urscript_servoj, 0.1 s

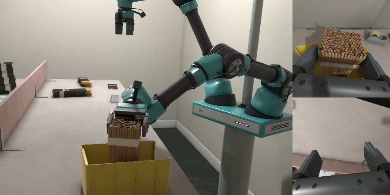R joints -8 17 88 -20 79 12, 572 -341 453, 0 0 -100, 0 100 0, 94. L joints 0 70 58 -115 59 -59, 949 311 185, 63 72 -30, 75 -66 0, 94. Camera 1425 1062 472, -57 -79 -21, -82 58 5
servoj([-0.1341, 0.2913, 1.5396, -0.3537, 1.3725, 0.2153]) # right
rq_move(0) # right
servoj([0.0059, 1.2297, 1.0054, -2.0133, 1.0235, -1.0247]) # left
rq_move(0) # left

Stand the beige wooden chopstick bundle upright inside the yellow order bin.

servoj([-0.0293, 1.1617, 1.1283, -2.0099, 1.0703, -0.9829]) # left
